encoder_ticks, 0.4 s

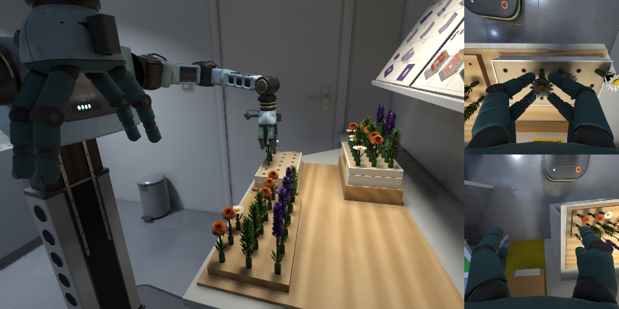R joints 138 55 -124 107 -64 90 135, 439 -251 346, 0 0 -100, 0 100 0, 112, tips 19 -66 131, 19 66 131, -19 66 131, -19 -66 131. L joints 70 83 -79 101 86 -81 -67, 426 438 147, 0 0 -100, -9 100 0, 18, tips 19 17 130, 19 -17 130, -19 -17 131, -19 17 130. Torso joints 728. Base. Camera 685 -422 413, -41 85 -32, 91 42 -6
3615,2670,638,3269,1325,3068,3578,112,19,-66,131,19,66,131,-19,66,131,-19,-66,131,2839,2990,1144,3197,3021,1130,1291,18,19,17,130,19,-17,130,-19,-17,131,-19,17,130,728,0,0,2048

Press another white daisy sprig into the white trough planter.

3615,2670,638,3269,1325,3068,3578,112,19,-66,131,19,66,131,-19,66,131,-19,-66,131,2831,2987,1139,3193,3017,1142,1291,2,18,11,129,19,-8,127,-19,-8,128,-19,9,127,728,0,0,2048
